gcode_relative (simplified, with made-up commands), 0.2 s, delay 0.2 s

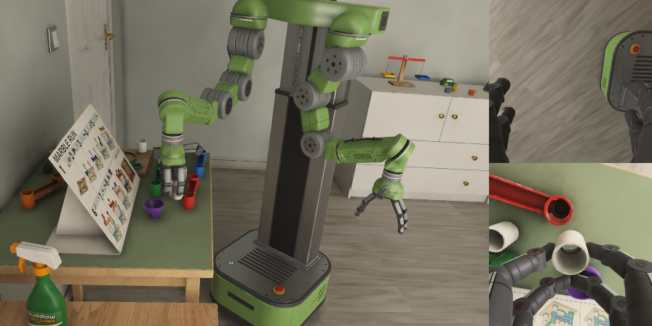R 608 -38 77, 0 1 -100, 55 84 1, 26, tips 19 -21 146, 18 22 146, -18 5 140, -18 -5 141. L 122 447 -22, 0 0 -100, 0 -100 0, 126, tips 18 74 147, 18 -74 147, -18 -74 147, -18 74 147. Base. Camera 1406 772 688, -75 -52 -41, -60 79 9

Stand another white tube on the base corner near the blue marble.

T1 G91 G1 X-17.3 Y-51.7 Z6.6 A0.0 B0.0 C0.0 S11.8
